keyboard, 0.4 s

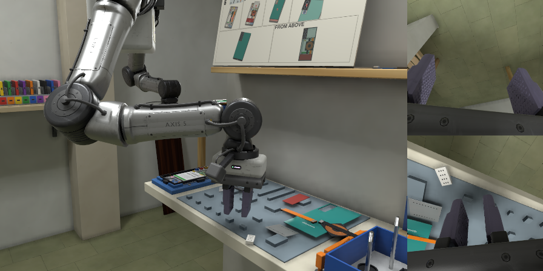R 68 266 599, -2 100 -2, -95 -1 32, 23. L -138 265 1355, 0 100 0, -11 0 99, 94. Base. Camera 314, 0 21 98, 100 -1 0

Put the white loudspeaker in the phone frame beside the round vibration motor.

R> d21 f10 s33 i1 q1 l1
